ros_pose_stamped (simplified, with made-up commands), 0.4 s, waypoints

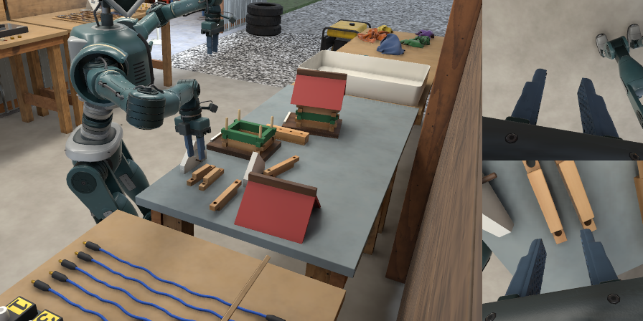R 316 -230 99, 11 -10 -99, 74 -65 15, 38. L 368 376 282, -1 0 -100, -50 -87 0, 35. Base. Camera 364 -1481 736, 7 88 -47, 100 -6 4
right_pose: {position: {x: 0.3164, y: -0.2305, z: 0.0994}, orientation: {x: 0.909, y: 0.410, z: 0.031, w: 0.069}}
right_gripper: {position: 0.0377}
left_pose: {position: {x: 0.3682, y: 0.3757, z: 0.2824}, orientation: {x: 0.966, y: -0.259, z: -0.004, w: 0.001}}
left_gripper: {position: 0.0347}
base: {forward: 0.0000, left: 0.0000, turn_left: 0.000}

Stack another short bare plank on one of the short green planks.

right_pose: {position: {x: 0.3183, y: -0.2277, z: 0.0252}, orientation: {x: 0.888, y: 0.451, z: 0.043, w: 0.076}}
left_pose: {position: {x: 0.3682, y: 0.3758, z: 0.2824}, orientation: {x: 0.966, y: -0.259, z: -0.004, w: 0.001}}
base: {forward: 0.0001, left: 0.0001, turn_left: 0.000}
